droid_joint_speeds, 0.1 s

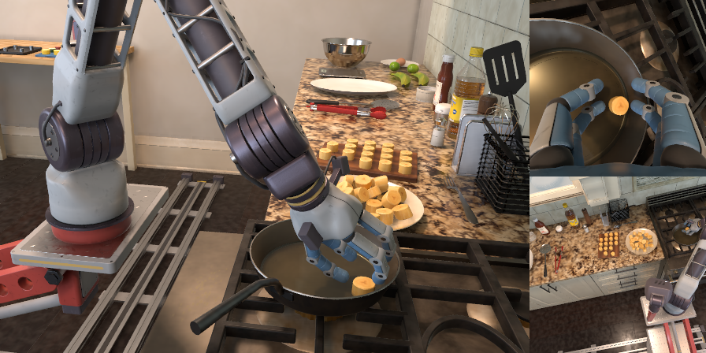R joints 39 25 109 54 42 -54, 822 -261 1009, 54 25 -80, 79 -48 38, 38, tips 18 -27 147, 18 27 147, -18 27 147, -18 -27 147. Torso joints 397. Base. Camera 743 -868 1398, -10 91 -40, 99 12 3

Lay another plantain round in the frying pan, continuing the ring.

[-0.05, -0.28, -0.17, -0.35, 0.28, 0.49, 0.70, 0.000, 0.000, 0.000, 0.000, 0.000, 0.000, 0.000, 0.000, 0.000, 0.000, 0.000, 0.000, 0.000, 0.000, 0.000, 0.00]
